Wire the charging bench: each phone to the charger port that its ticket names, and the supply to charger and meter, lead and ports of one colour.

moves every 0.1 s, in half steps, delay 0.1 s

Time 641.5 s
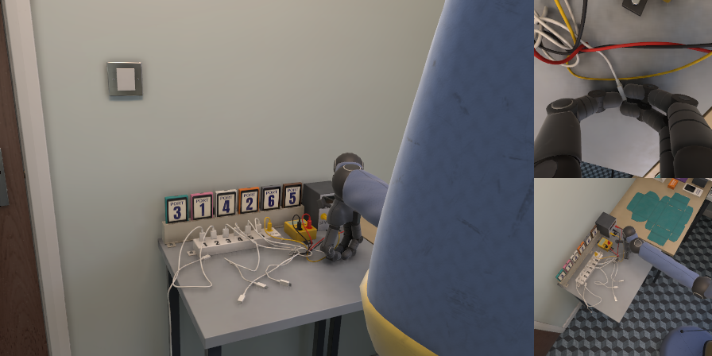C518 R560643536500600500572500569000t500488658i515510660m485505658e592584411

R500496497t500508495i500492496
R500492497t500510494i500490495m500498500
R498484497500502500500t500508495i500491495m500499500
R496472498502504499500t500507496i500492496m500500501
R495462496500506497500m500501501
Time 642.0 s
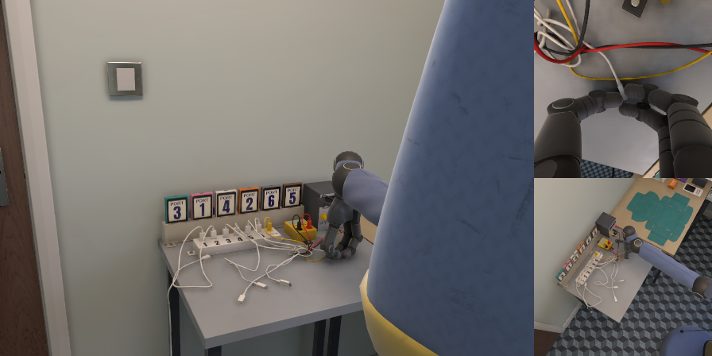C518 R560641536500600500573500568000t500488658i515510660m485505658e593584411

R493452497499510498500
R489444498496514498500
R484444499496518498500t500507495i500491495
R480446500496520498500
R478448501496524498500m500501501
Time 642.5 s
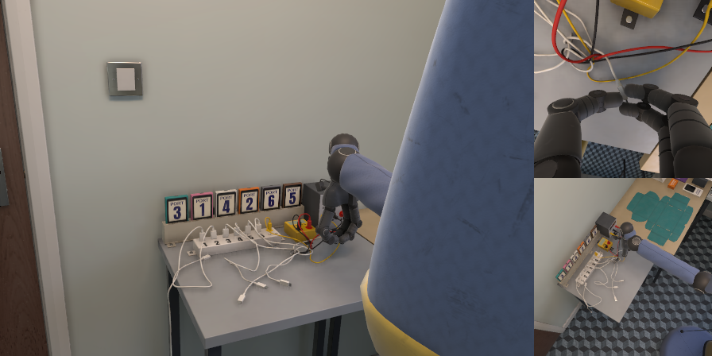C518 R557628536502600498581500558000t500488659i515511660m485505658e597582417

R478450501496530498500
R474454501496538498500
R470458502496544501500t500508494i500490493m500500501
R468462500496546501500t500509494i500489493m500499500
R468462500497546500500i500488493
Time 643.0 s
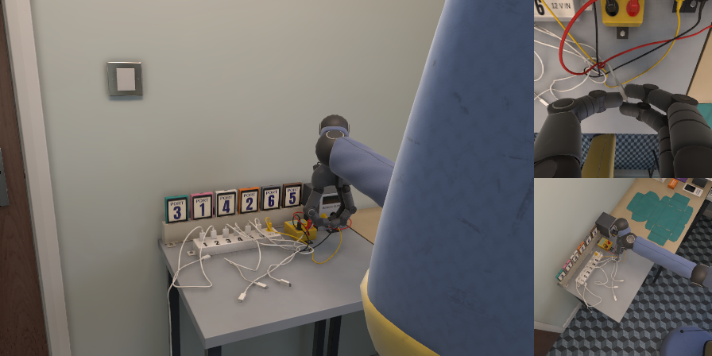C518 R549618537501600494596500527000t500489658i515511660m485505659e598577426

R468462500497546500500t500511493i500487492m500498499e482482530
R468462500496546501500m500498500e462490512
R471464501496542501500e449498497
R473470500497536500500e447500491
R482478498499526498500e460500492
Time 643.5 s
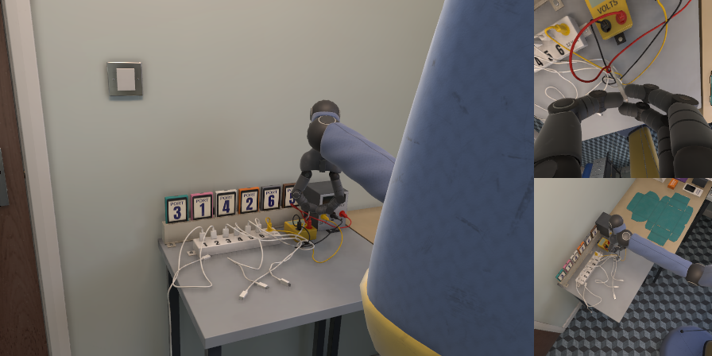C518 R541609537499600490599500486000t500489658i515511660m485504659e590575428

R489484498500518500500e469500495
R496490498t500509495i500487493m500501501e482500498
Rt500507495i500488493m500502501
hold
Rm500502501
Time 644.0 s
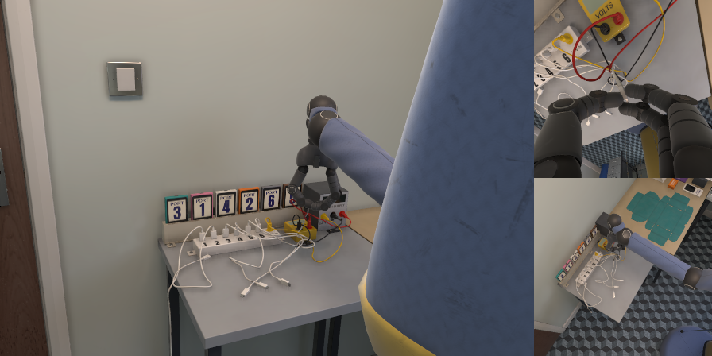C518 R540608538498600490598500480000t500489659i515511661m485505659e587576427

hold
hold
hold
hold
hold
R496492501503500500500
